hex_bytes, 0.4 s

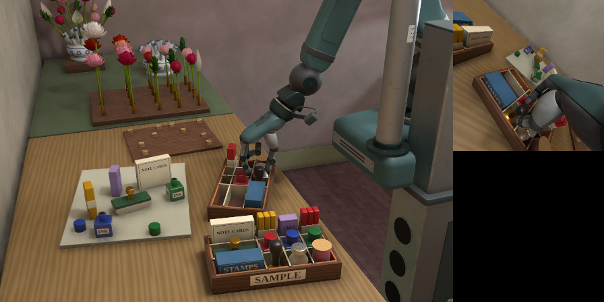R 62 556 1052, 0 100 0, -99 0 -12, 19, tips 15 22 124, 15 69 126, 7 44 65. Base. Camera 637, -1 44 90, 100 2 0

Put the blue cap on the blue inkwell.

8CEB6570F7C172865FC2D8008008008008008007F87FA83F800800800
